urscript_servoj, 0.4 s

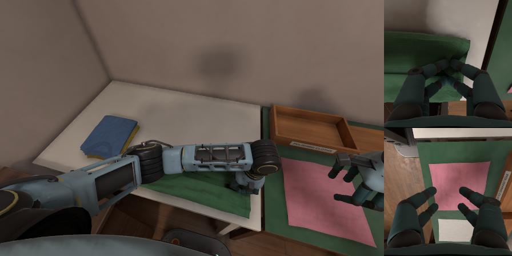R joints 119 90 -114 132 93 -93 44, 345 -327 190, 0 0 -100, 100 -2 0, 40, tips 19 -28 131, 19 28 131, -19 28 131, -19 -28 131. L joints 48 -5 -76 84 46 -100 168, 349 -112 24, 0 0 -100, -2 -100 0, 0, tips 19 10 129, 19 -6 128, -19 -6 128, -19 5 127. Torso joints 681. Base. Head 14 52. Camera 126 16 595, 60 15 -78, 25 -97 0
servoj([2.0745, 1.5676, -1.9909, 2.3097, 1.6248, -1.6261, 0.7652]) # right
rq_move(164) # right
set_thumb([0.019, -0.028, 0.131]) # right
set_index([0.019, 0.028, 0.131]) # right
set_middle([-0.019, 0.028, 0.131]) # right
set_ring([-0.019, -0.028, 0.131]) # right
servoj([0.8348, -0.0915, -1.3239, 1.4684, 0.7976, -1.7458, 2.9408]) # left
rq_move(255) # left
set_thumb([0.019, 0.010, 0.129]) # left
set_index([0.019, -0.006, 0.128]) # left
set_middle([-0.019, -0.006, 0.128]) # left
set_ring([-0.019, 0.005, 0.127]) # left
set_torso([0.681])
set_base([0.000, 0.000, 0.0000])
set_head([0.2488, 0.8989])

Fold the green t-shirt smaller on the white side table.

rq_move(163) # right
set_thumb([0.019, -0.029, 0.131]) # right
set_index([0.019, 0.028, 0.132]) # right
servoj([0.8377, -0.1133, -1.3247, 1.4429, 0.7941, -1.7411, 2.9388]) # left
rq_move(190) # left
set_thumb([0.019, 0.022, 0.131]) # left
set_index([0.019, -0.022, 0.131]) # left
set_middle([-0.019, -0.021, 0.131]) # left
set_ring([-0.019, 0.021, 0.131]) # left
set_base([0.000, 0.000, -0.0001])
